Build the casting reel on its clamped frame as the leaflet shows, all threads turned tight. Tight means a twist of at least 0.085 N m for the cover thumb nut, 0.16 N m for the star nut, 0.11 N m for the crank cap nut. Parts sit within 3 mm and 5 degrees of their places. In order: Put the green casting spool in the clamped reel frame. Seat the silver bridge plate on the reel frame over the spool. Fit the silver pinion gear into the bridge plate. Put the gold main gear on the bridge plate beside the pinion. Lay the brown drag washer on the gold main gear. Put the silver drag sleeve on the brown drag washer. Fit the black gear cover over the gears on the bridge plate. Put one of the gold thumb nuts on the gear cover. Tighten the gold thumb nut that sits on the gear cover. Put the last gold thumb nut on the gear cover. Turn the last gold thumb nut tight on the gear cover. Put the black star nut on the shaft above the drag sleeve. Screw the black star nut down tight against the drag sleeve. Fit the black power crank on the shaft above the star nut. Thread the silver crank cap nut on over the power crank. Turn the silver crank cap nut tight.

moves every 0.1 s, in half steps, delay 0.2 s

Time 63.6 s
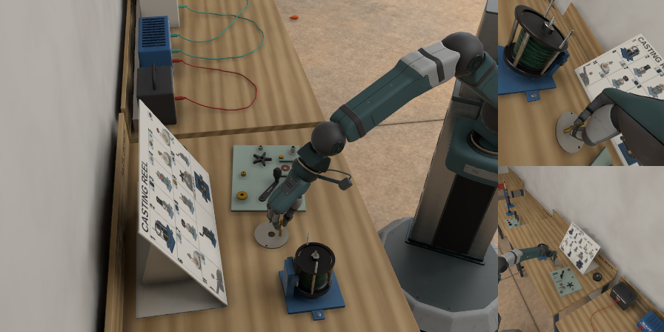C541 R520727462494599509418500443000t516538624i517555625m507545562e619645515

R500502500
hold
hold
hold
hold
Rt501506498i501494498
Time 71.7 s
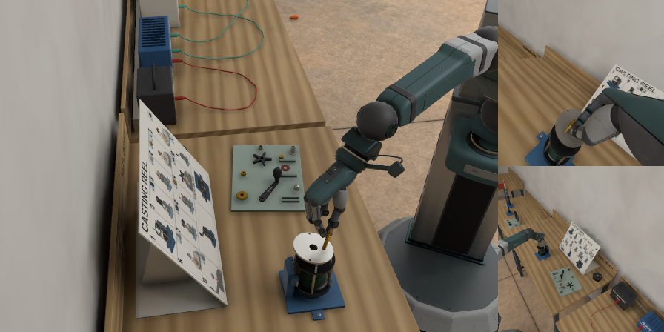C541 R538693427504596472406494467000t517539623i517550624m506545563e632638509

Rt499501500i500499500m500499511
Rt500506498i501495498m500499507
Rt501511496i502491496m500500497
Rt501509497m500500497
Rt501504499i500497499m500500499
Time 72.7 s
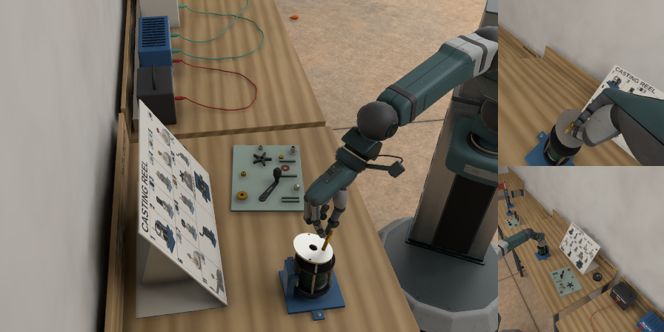C541 R539693427504596472406494467000t515537624i516555625m506543572e632638509

Rt501497500
hold
Rt501500500
Rt500501500
hold
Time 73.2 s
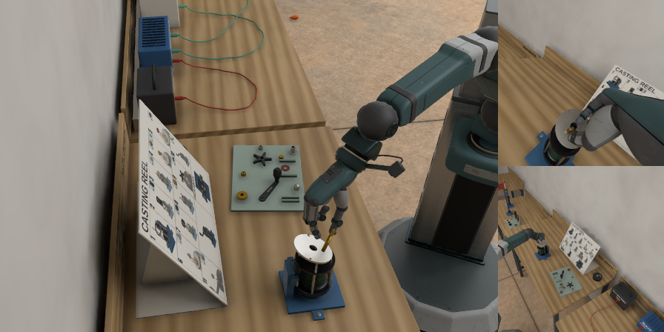C541 R539693427504596472406494467009t515529624i515562626m506543574e632638509

hold
Rt501501500
hold
Rt500501500
hold
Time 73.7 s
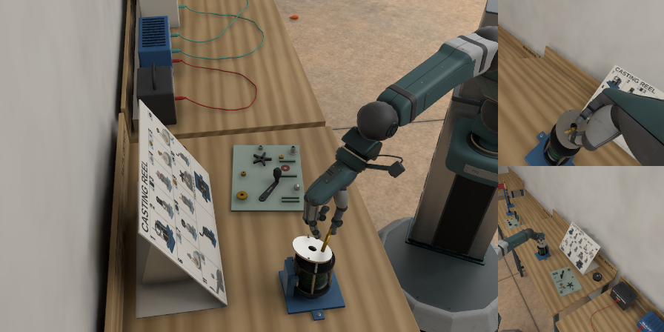C541 R539693427504596472406494467008t515530624i515562626m506543574e632638509

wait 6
R500504503
R498508504
R498510507
R498510507
R498504504500500500500
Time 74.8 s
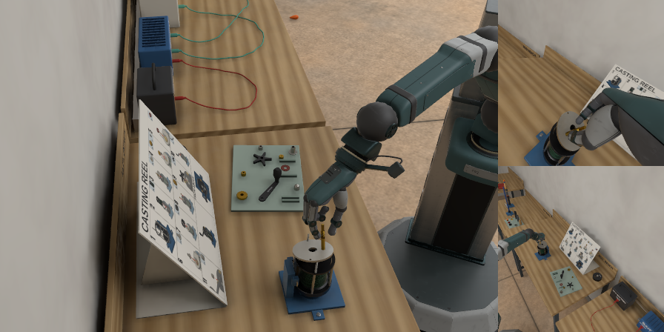C541 R538694427504596473406494467007t515531624i515562626m506543574e632638509

hold
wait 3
Rt500505500i501494500
hold
Rt500505500i501493500
Rt500505500i501493500
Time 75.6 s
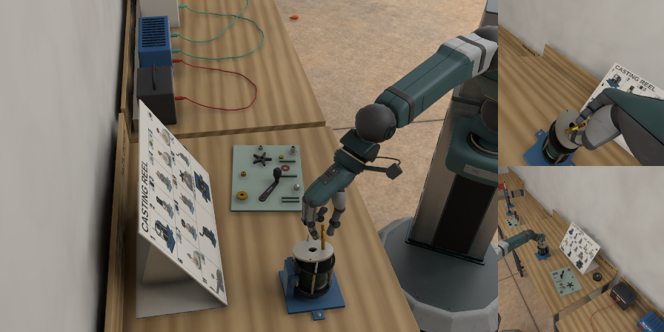C541 R538695428504596473406494467006t515532624i516562626m506543574e632638509

Rt500505500i501494499
Rt500502499i500496498
Rt501506497i501493497m500500498
Rt501508497i501492497m500500497
Rm500500497
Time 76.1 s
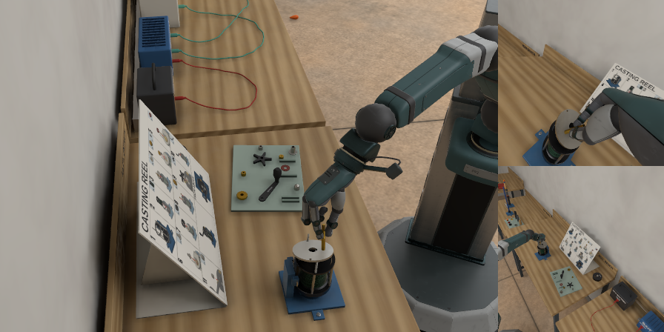C541 R538695428504596473406494467000t515536625i517555626m506543574e632638509

R500500500t501508498m500500497
Rm500500497
Rm500500497
hold
Rt500504499i500496499
Rt500499500i500499500m500500501
Rt500498500i500502500
Rt500496500i500504500
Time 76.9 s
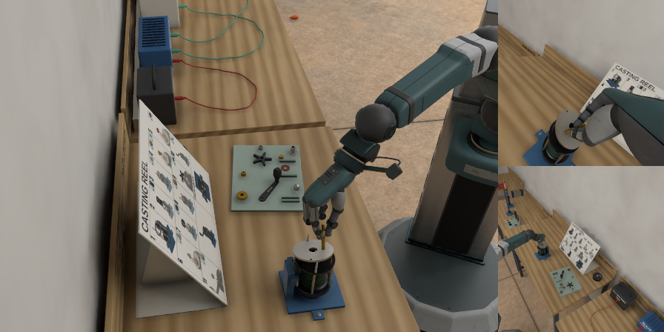C541 R538695428504596473406494467000t515537624i516554626m507544568e632638509

Rt500497500m500500501
hold
Rt501500500i499503500m500500502
Rt500501500m500500502
Rm500500502
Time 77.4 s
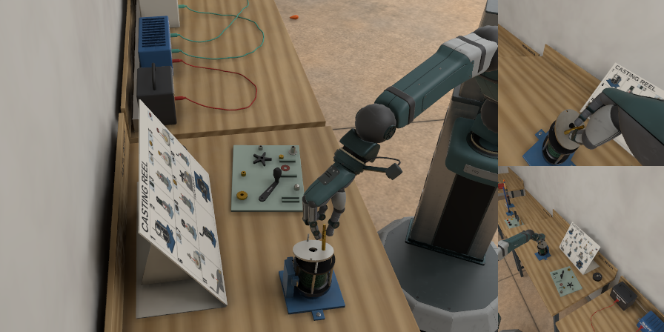C541 R538695428504596473406494467004t515532625i516558626m507544570e632638509

Rm500500502
Rm500500502
R498500501
R497500502
hold
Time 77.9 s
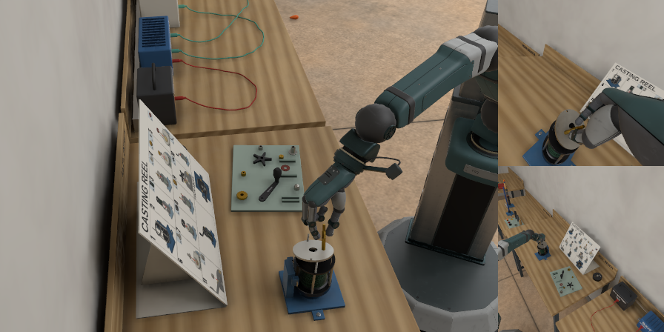C541 R538695428504596473406494467004t515533625i515560626m507544573e632638509

hold
hold
Rt500506500i501494500m500500501
hold
Rt500506500i501493500
Rt500501499i500495499
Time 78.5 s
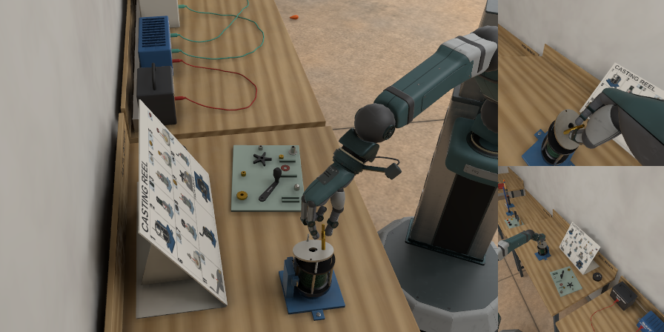C541 R538695428504596473406494467003t515534625i516560626m507544574e631638509

Rt501505498i501493498m500500499
Rt501510496i502491496m500500497
hold
Rt501511497i501491497m500500497
Rm500500497
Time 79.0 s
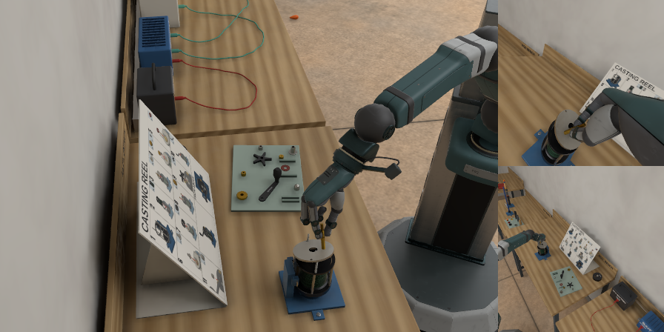C541 R538695428504596473406494467000t515537624i516554626m507544573e631638509

Rm500500497
Rt501509497i502490496m500500497
R502500499
R503496498501498502500m500500497
R503494498502496503500
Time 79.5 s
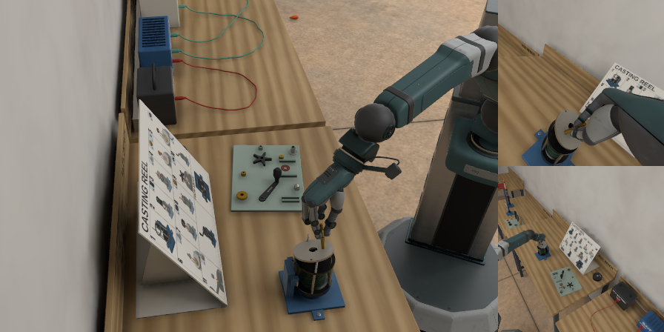C541 R538695428504596473406494467000t515538624i516555626m507544568e631638509

R503492498502494503500t502507498i501493498m500500497
R503494498502494503500t501504499i500495499m500501499
R505494496502494503500m500500501
R505496496502496503500
R503496498502496503500t502505499m500500502
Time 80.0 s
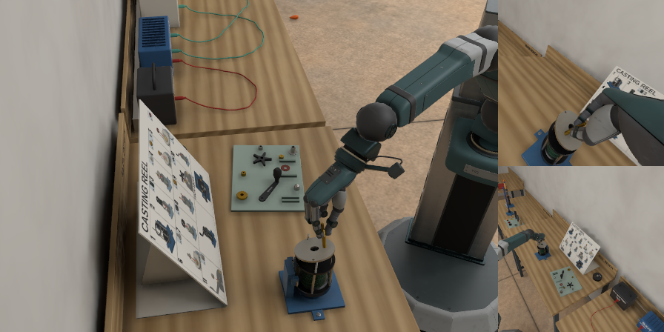C541 R538694428502597475407493463000t515538624i516555626m507544565e632638509

R503496498504494502500
R505494496504494502500t502507498i501493498
R505496496502496503500
R503498498502496503500t502508498i502492497m500500499
R503498498504496502500t502509497i502491496m500500498
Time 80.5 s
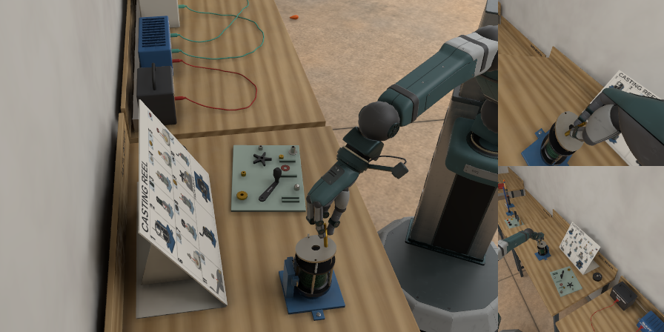C541 R539693427501598478409492458000t515537625i516555626m507544567e632638509

R503498498504494502500t502510497i502490496m500500497
R503498498502494503500
R503496498502496503500i501490497m500501498
R504498499501496502500t502509497
hold
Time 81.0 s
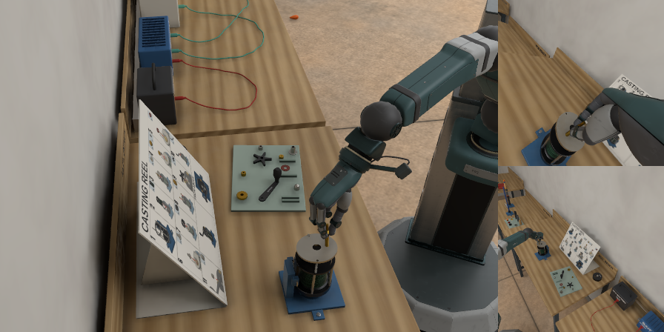C541 R540693426500598480411491454000t515538624i517555626m507544565e633638509

R500500500
R500498500500500500500
hold
R500500500
hold
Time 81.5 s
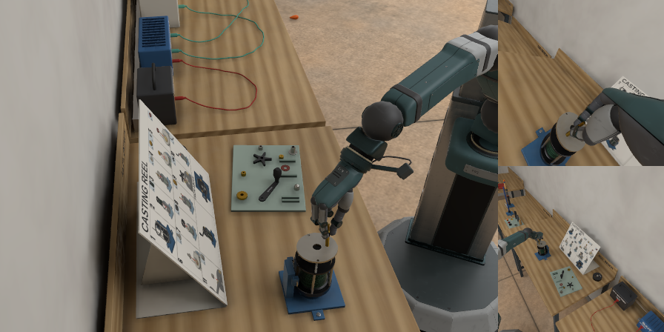C541 R540692426499598481413490453000t515538624i516555626m507545563e633638509

hold
hold
R498500501499502498500
hold
R498500501499502498500
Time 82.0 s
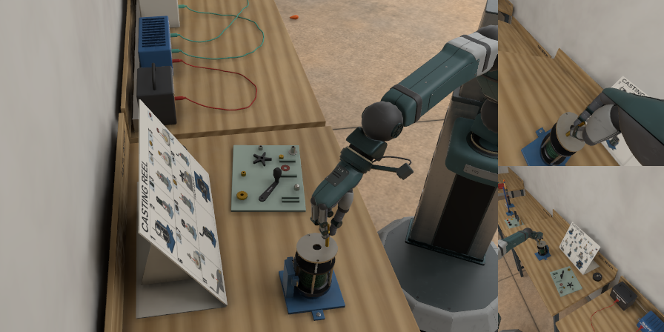C541 R540693426499598481412490453000t515538624i516555626m507545563e633638509

hold
hold
hold
hold
R502498499
R503498498500498503500
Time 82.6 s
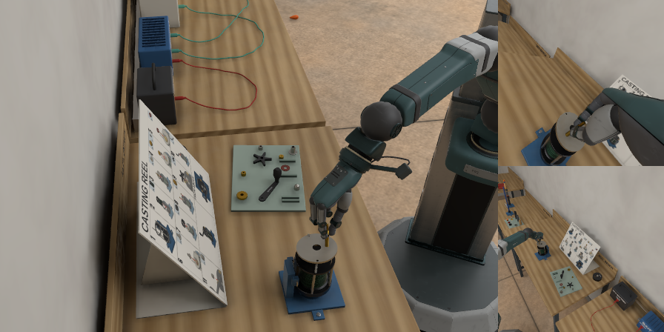C541 R540693426500598481412490454000t515538624i516555626m507545563e633638508

R502500496
R502500496498500501500
R502502496498500501500
hold
R502502499498500501500
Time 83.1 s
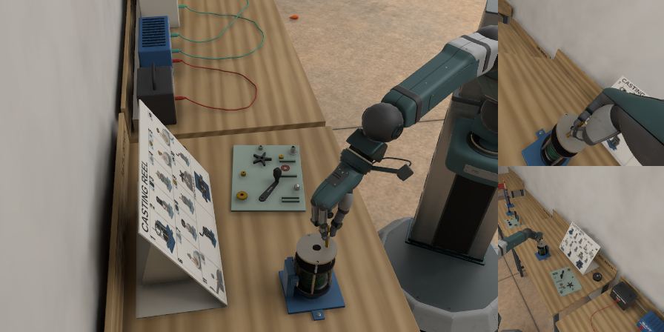C541 R540693425498598480412489453000t515538624i516555626m507545563e633638508

R502504499498500501500
R502506499
R502506499
hold
R500500500
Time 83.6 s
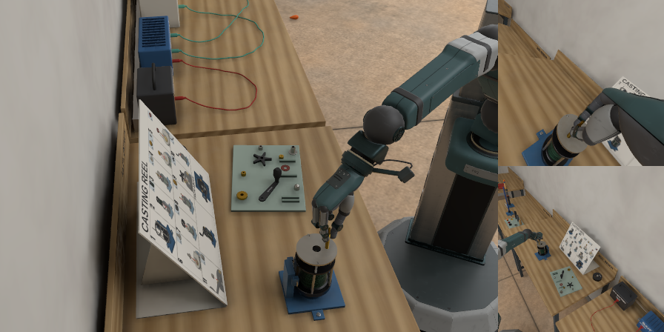C541 R541694425497598479412488453000t515538624i516555626m507545563e633637509

hold
hold
hold
R500506500
R501514502
R501520502
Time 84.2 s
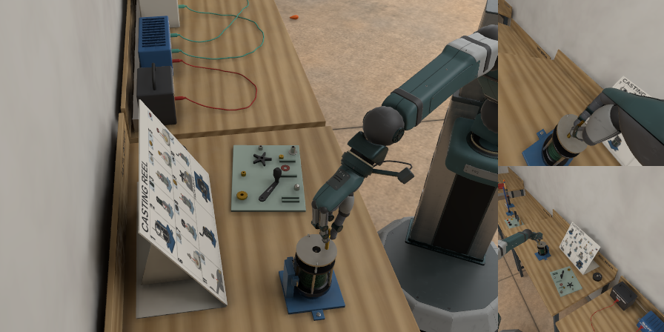C541 R541694425498598479412488453000t515538624i516555626m507545563e633637509

R500518500
R500518500
R500514500
R500508500
hold
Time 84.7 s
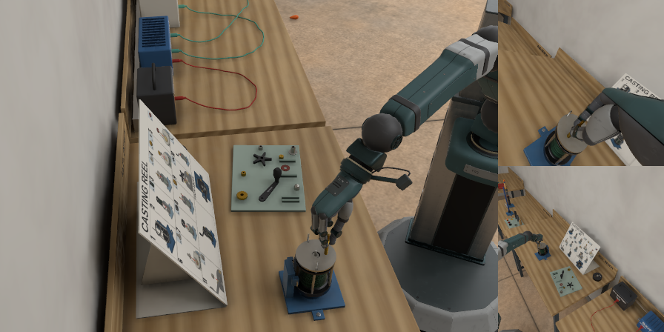C541 R541699425498598479412488453000t515538624i516555626m507545563e633638508

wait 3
Rt502504499i501495498
Rt500499500i500499500
Rt500498500i500502500
Rt500496500i500504500
Rt500491500i499511499m500500502
Rt500492500i499509499m500497504
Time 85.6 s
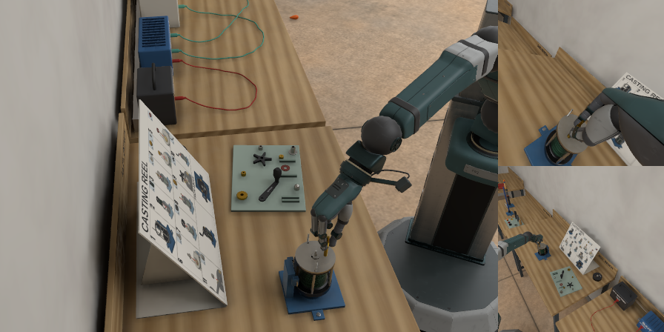C541 R541700425498598479412488453000t515536624i516556626m507545563e633638508

Rt500496500i499505500m500499504
Rm500499507
R500486500
R500460500m499500505
R496444515496502505500
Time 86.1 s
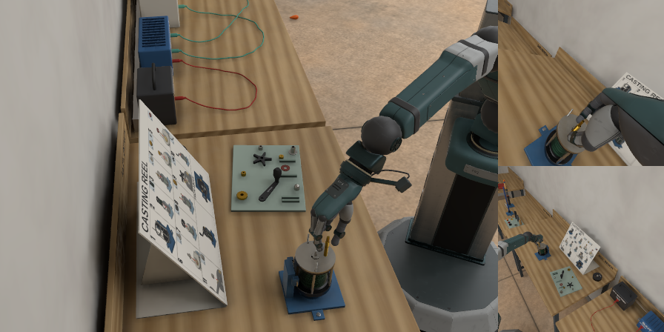C541 R541700425498598479412488453010t515529624i515565626m507543570e633638508

R492444543491504514500m500500502
R487454570485508524500
R484472586484510529500
R481490596485512531500
R479498603487514530500
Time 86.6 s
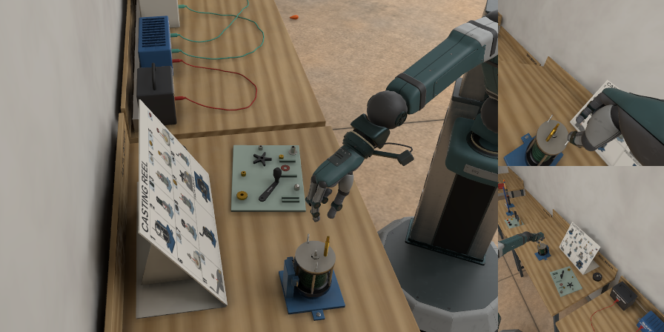C541 R538687436484595472413473459010t515529624i515565626m507543574e639632515

R477500607490514527500
R475504608493516525500
R473508607495516521500
R473510607499516516500
R473512607503518510500
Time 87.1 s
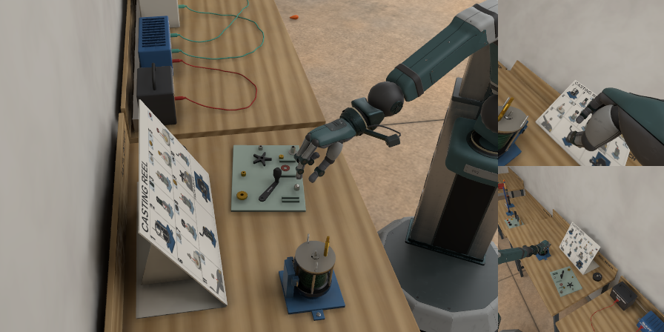C541 R531686463457584466419448474010t515529624i515565626m507543574e648625528

R473512607506518505500
R471516606509518498500
R469518605510518493500
R469520605509518488500
R470520604510518483500
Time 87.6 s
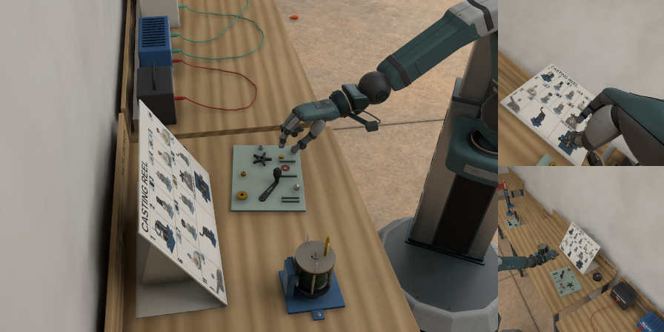C541 R524690491448582477419444484010t515529624i515565626m507543574e649623534

R470524604511516477500
R470528604511516472500
R469532600511516467500
R470536594508514467500
R471544589507512465500
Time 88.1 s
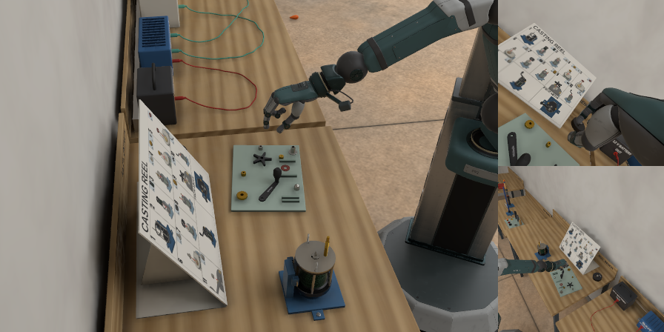C541 R517697519464593492407463493010t515529624i515565626m507543574e644625538

R473550585507512465500
R476562578503510468500
R481574561503508473500
R488572541501504482500
R494560522
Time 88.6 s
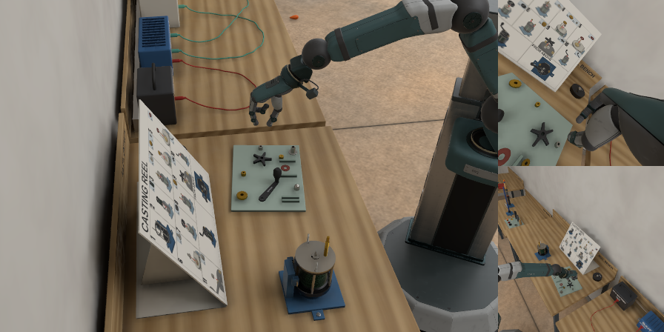C541 R511712541494600499400494503010t515529624i515565626m507543574e628632542

R499540508502500499500
R501518502
hold
hold
hold
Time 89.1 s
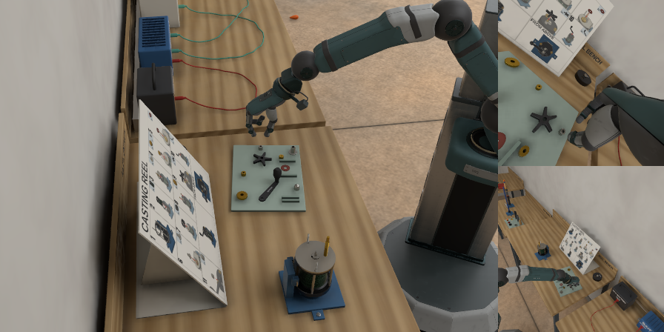C541 R510723545500600500400500504010t515529624i515565626m507543574e621638544

hold
R500504500503494500500
R500508497508488501500
R501512494511482502500
R501512492514480502500
R501514492517476502500
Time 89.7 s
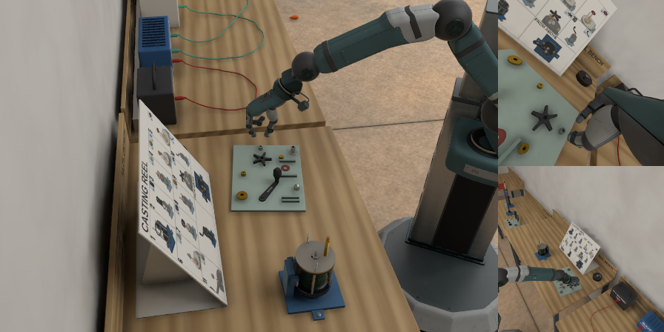C541 R510724545499600503400500499010t515529624i515565626m507543574e621638544

R501516492517474502500
R501516492517476502500
R502514493514480502500
R502512496511484502500
R502508496508488501500
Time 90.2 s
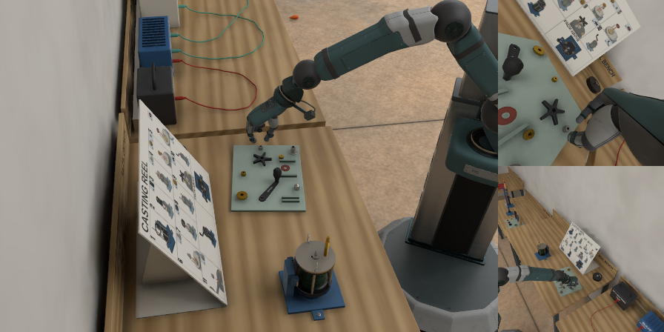C541 R510728543495598518402499478010t515529624i515565626m507543574e620639543

R500504497
hold
R500508500
R500516500
R500518500
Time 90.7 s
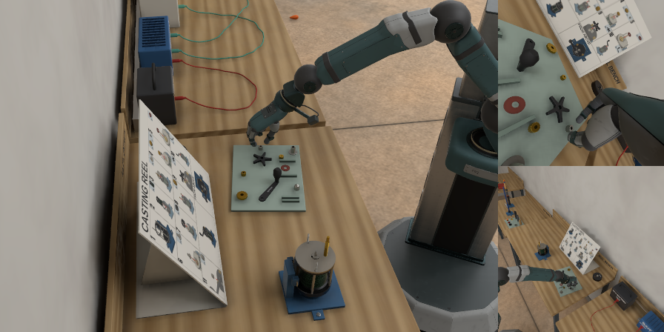C541 R510730543492597523405500469010t515529624i515565626m507543574e620639542

R500516500
R500510500
hold
hold
Rt500505500i501493500
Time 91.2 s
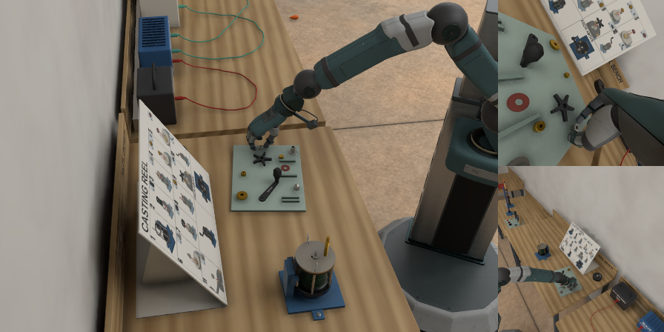C541 R510733542492597523405500469010t515529624i515565626m507543574e618640542

hold
Rt500505500i501492499
Rt500505500i501492499
Rt500501500i500495500
Rt500504498i500494498m500500499
Rt501507497i501493497m500500497
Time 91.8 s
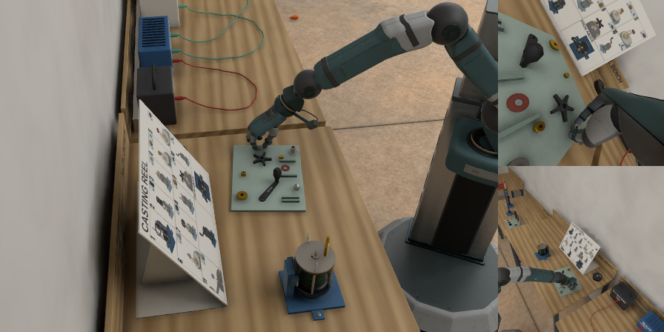C541 R510733542492597523405499469002t515534625i516558626m507543574e618640542

hold
R501492502t501509498i501492498m500500497
R503474500m500500497
R502446493500498503500t501507499i501492498m500500497
R505422484500496507500t501505499i501494498m500500497
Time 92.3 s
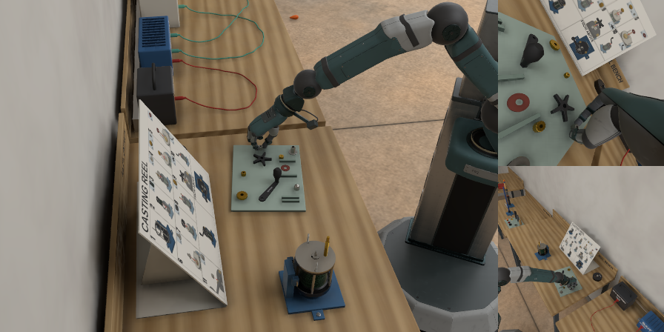C541 R510733542492597523405500469001t515535624i516557626m507543571e618640542

R511412467501494514500
R516412448499490523500
R519420431499488528500
R522430419497486532500
R524440412495484534500
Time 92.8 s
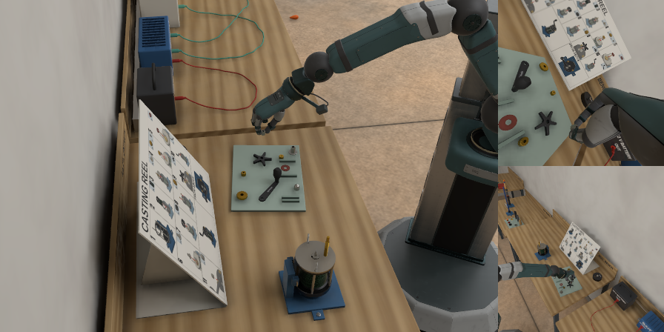C541 R512713536481595523407490465001t515534625i516557626m507543567e629632540

R525446407495484534500
R526454404494482529500
R525460399495482524500
R525464397495480521500t501507498i501494498
R526468394495480516500t501508498i501493498
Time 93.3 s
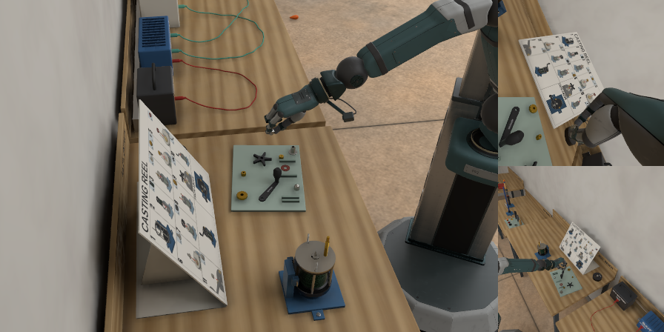C541 R517696512450586515420462453001t515534625i516557626m507543567e644625536

R524472395496480511500i501492498m500501499
R523474393498480504500m500501498
R523476391500480497500
R525480389502480493500
R525482389504480489500
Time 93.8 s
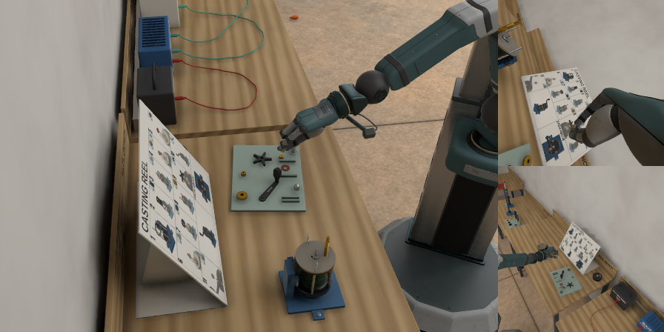C541 R523688484438579502435451442001t515535625i516557626m507544566e648624532

R522486389507482482500
R522488389511482477500m500500499
R521492390515482474500
R520494393517484472500
R518498400519484471500t501507498i501493498
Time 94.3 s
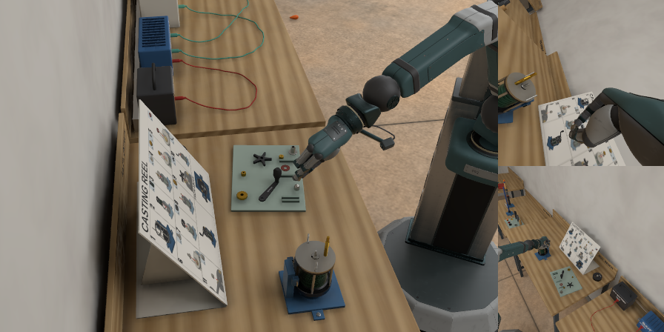C541 R529683455450586497441463428001t515534625i516557626m507545565e644627524

R517506408520486473500t501506498i501494498m500500501
R515512416518488474500i501495498m500500502
R513520433516492478500
R509530458510494487500m500499502
R504526482504496495500
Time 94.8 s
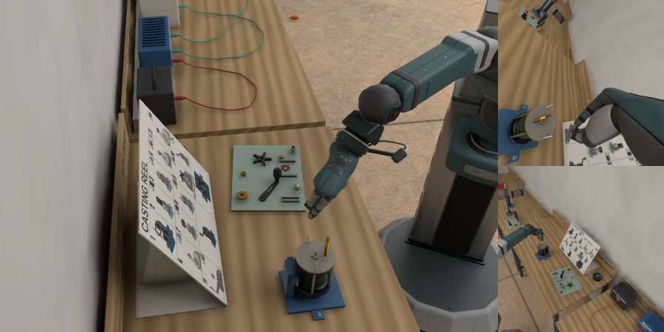C541 R534684430473596509446492416001t515534624i516557626m507545565e630641507

R502512493
hold
hold
hold
R501500502500500500500
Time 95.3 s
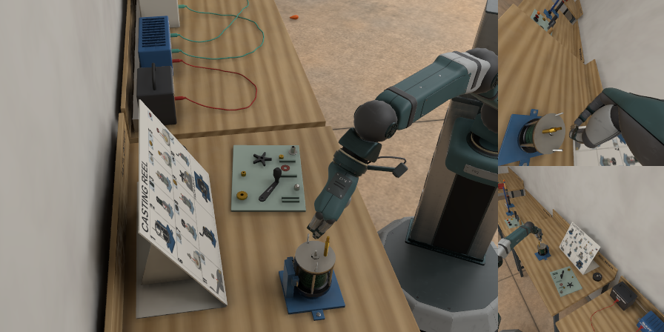C541 R535690424479597513448500415001t515535624i516557626m507544567e626647501

hold
R500498500
hold
hold
R498506501494504502500
R498516501489506506500
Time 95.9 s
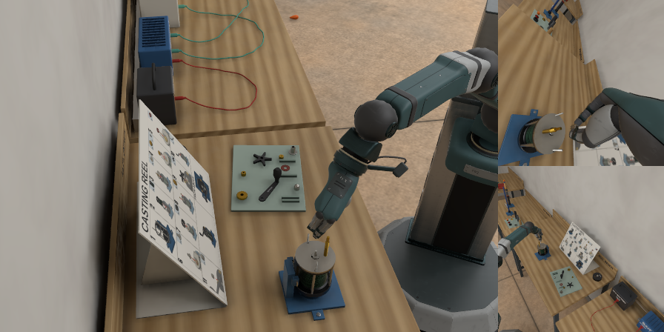C541 R535689424479597513448500415001t515535624i516557626m507544567e626647501

R498534501489506506500
R498552501
R500552500
R500540500
R500522500
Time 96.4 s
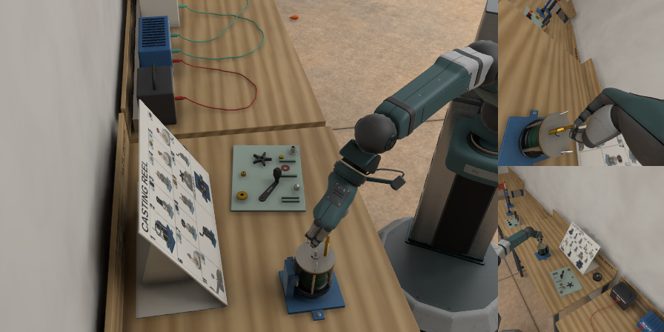C541 R535698424476597508445493417001t515535624i516557626m507544567e628644503

hold
hold
hold
hold
R503500500
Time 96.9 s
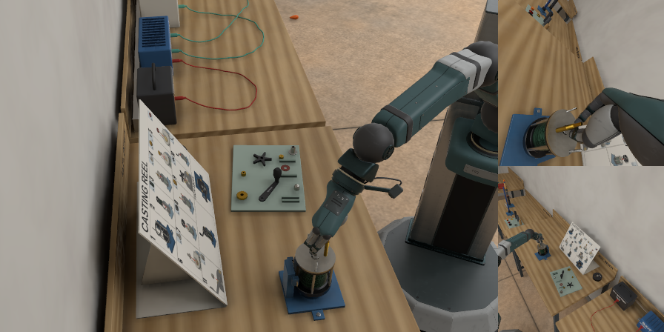C541 R535702424476597508445493417001t515535624i516557626m507544567e628644503

R504502499
R502504499t502505499m500500501
R500506500
R500506500
R500506500
hold
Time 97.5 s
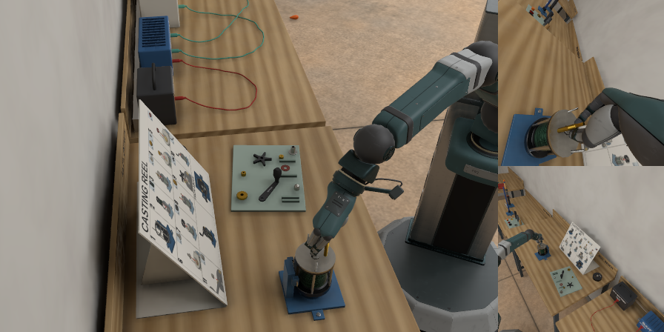C541 R535703424476597508445493417001t516534625i516557626m507544568e628644503

hold
hold
hold
hold
R500502500
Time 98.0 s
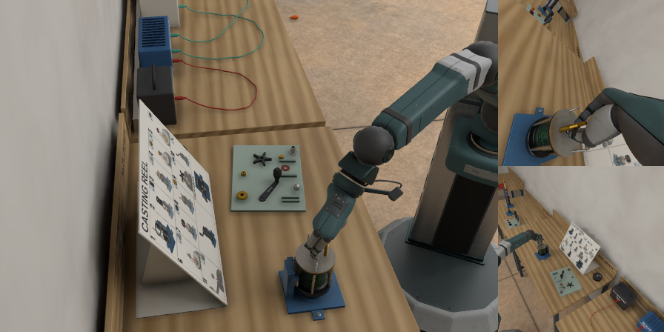C541 R535704424476597508445493417001t516534625i516557626m507544568e628644503

R500506500
R500508500
R500508500
hold
hold
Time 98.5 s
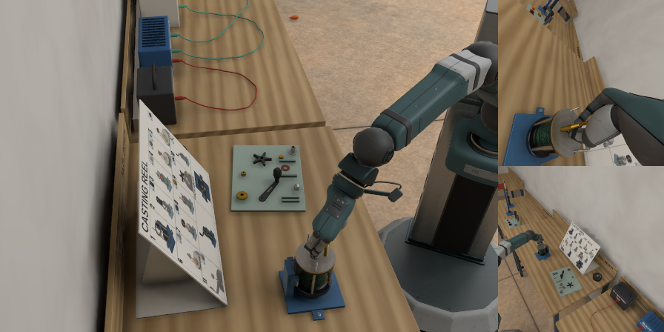C541 R535705424476597508445493417001t516534625i516557626m507544568e628644503

hold
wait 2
Rt500503499i500497499
Rt500499500i500499500
Rt500498500i500502500
Rt500496500i500504500
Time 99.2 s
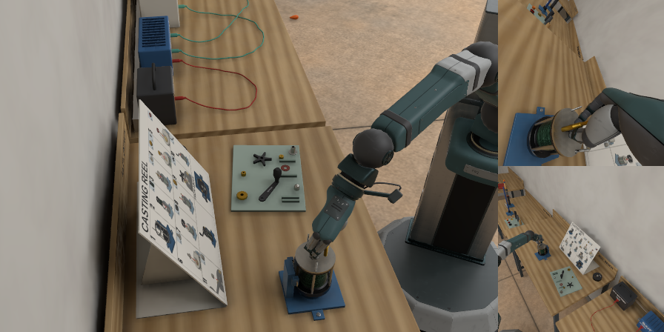C541 R535705424476597508445493417001t516534625i516557626m507544568e628644503

Rt500496500
Rt500498500i499505500m500500501
Rt500501500i499503500m500500502
Rt500501500i500501500
R502486499m499500502
